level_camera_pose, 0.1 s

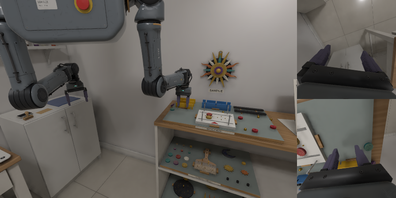R 223 375 925, 0 100 0, -91 0 42, 50. L -468 307 877, 0 100 0, -82 0 -58, 94. Base. Camera 456, -1 33 94, 100 4 0
R556594481500600500409500542050 L383577469500600500418500442094 B500500500

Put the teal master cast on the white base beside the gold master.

R547594490500600500409500542050
